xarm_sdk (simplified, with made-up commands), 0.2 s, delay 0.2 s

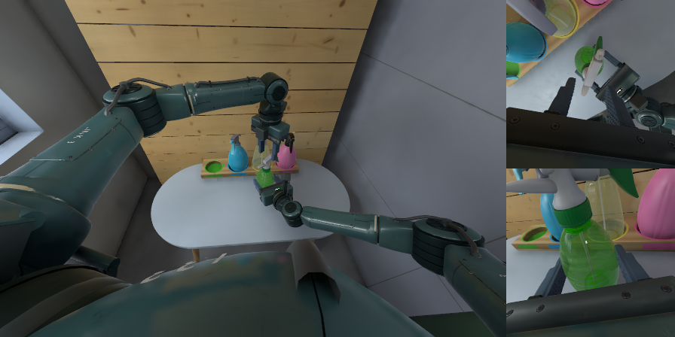R 539 88 60, 76 57 -29, 60 -80 0, 69. L 536 85 206, -1 -1 -100, -49 -87 1, 46. Base. Camera 107 21 580, 67 18 -72, 26 -97 0
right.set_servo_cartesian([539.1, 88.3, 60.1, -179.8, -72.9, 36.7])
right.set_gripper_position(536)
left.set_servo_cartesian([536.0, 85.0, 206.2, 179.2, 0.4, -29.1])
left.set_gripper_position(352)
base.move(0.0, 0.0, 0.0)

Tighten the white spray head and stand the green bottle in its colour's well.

right.set_servo_cartesian([539.1, 88.1, 60.1, -179.8, -72.8, 36.8])
right.set_gripper_position(492)
left.set_servo_cartesian([535.8, 85.9, 211.2, 180.0, 0.6, 21.0])
